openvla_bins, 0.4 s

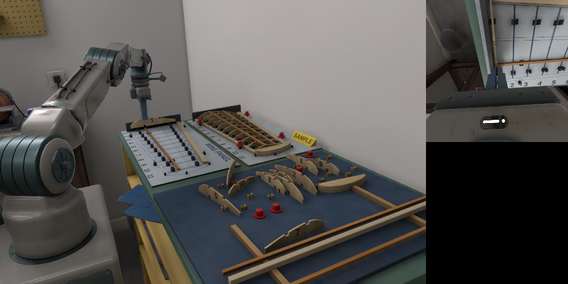R -273 -102 1318, 4 94 33, 39 29 -87, 2. Base. Camera 387, -7 -94 -34

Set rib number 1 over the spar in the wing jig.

129 131 129 128 128 128 0 128 128 128
